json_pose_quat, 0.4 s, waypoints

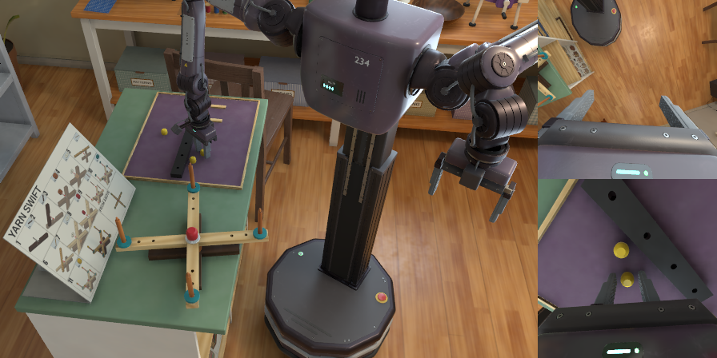R 124 -491 845, 0 0 -100, -22 -98 0, 36. L 330 359 1329, 0 0 -100, 0 100 0, 110. Base. Camera 1098 418 2084, -58 -38 -72, -56 83 1
{"right": {"position": [0.124, -0.491, 0.845], "rotation": [0.000, 0.994, -0.108, 0.000], "gripper": 0.036}, "left": {"position": [0.330, 0.359, 1.329], "rotation": [0.001, -0.001, -1.000, 0.002], "gripper": 0.110}, "base": [0.000, 0.000, 0.000]}

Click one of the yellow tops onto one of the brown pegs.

{"right": {"position": [0.124, -0.490, 0.845], "rotation": [0.001, 0.994, -0.108, 0.001], "gripper": 0.000}, "left": {"position": [0.331, 0.359, 1.329]}}
